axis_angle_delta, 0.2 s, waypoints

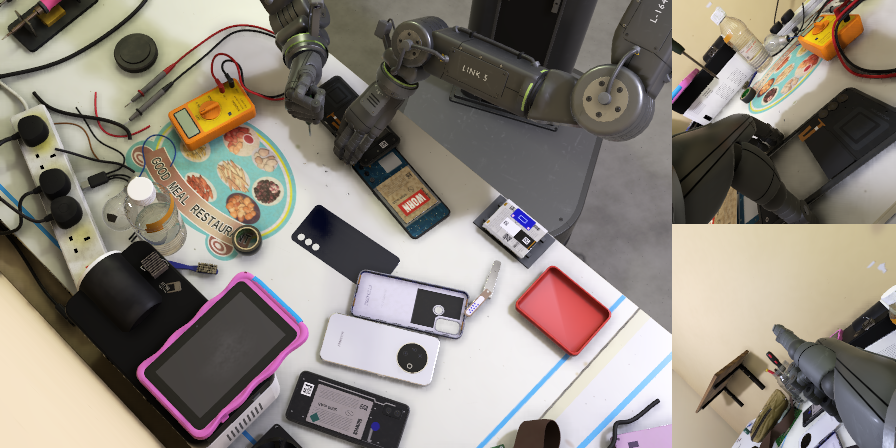R 448 -184 227, 42 90 10, 89 -43 15, 0, tips 59 78 67, 20 36 49, 5 35 43, -10 34 39, -24 31 40. L 353 -181 10, 2 0 -100, -85 53 -2, 81, tips 12 11 103, 18 -89 104, 4 -91 105, -10 -90 102, -23 -88 85. Base. Camera 1045 67 1380, -36 -16 -92, -34 94 -3

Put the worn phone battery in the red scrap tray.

right rotation: -0.35 0.24 0.91 0.1; thumb: -0.5 0.3 0.0; index: 0.0 0.2 -0.3; middle: 0.0 0.3 0.1; ring: -0.1 0.2 -0.1; little: 0.0 0.1 -0.1
left position: 0.1 0.1 0.7; thumb: 0.1 -0.2 0.1; index: 0.0 0.0 0.0; middle: -0.1 0.2 0.1; ring: 0.0 0.0 0.0; little: 0.0 0.0 0.0
base: 0.0 0.0 0.0
